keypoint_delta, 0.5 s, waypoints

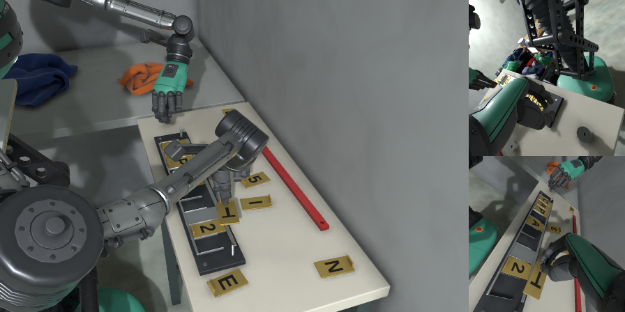R -21 538 635, 1 100 -3, -17 3 98, 0, tips 15 42 124, 23 55 125, 7 55 125, -10 43 56, -22 42 51. L -176 546 966, -1 100 -2, 31 3 95, 12, tips 15 -33 124, 24 -60 125, 6 -60 125, -10 -40 66, -22 -39 59. Camera 608, 0 57 82, 100 0 0

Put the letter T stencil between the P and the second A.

R431499580521500512492500491t502514494i498492497m499494497r500500500l500500500 L500500500501500504498500496t500500500i500500500m500500500r500500500l500500499
